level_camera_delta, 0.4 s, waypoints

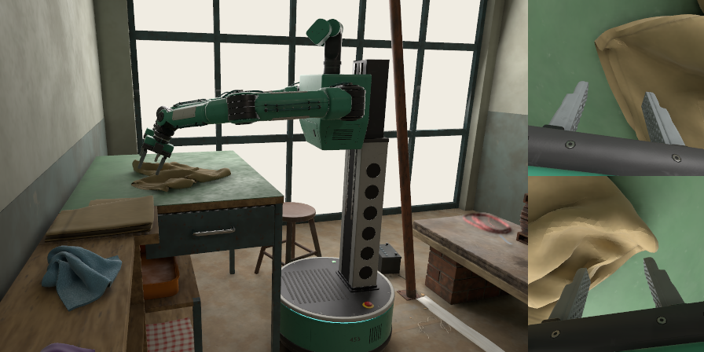R -530 358 1762, -41 90 -11, -87 -43 -26, 60. L -449 352 1483, -40 91 -11, 87 42 25, 60. Base. Camera 1225, 0 25 97, 100 -1 0

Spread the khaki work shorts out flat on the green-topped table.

R502487502502497496500 L503488502501497496501 B500500500
